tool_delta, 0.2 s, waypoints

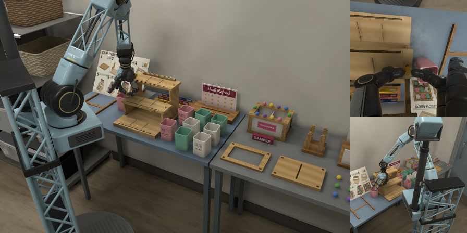R -316 870 1697, -6 100 4, -86 -7 51, 14, tips 0 -21 157, 30 109 169, 0 16 160, -30 105 171. Base. Camera 1020, -2 52 85, 100 3 0

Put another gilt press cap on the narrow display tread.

R500499510500500500486t500502499i500505496m500497499r500500500 B500500500
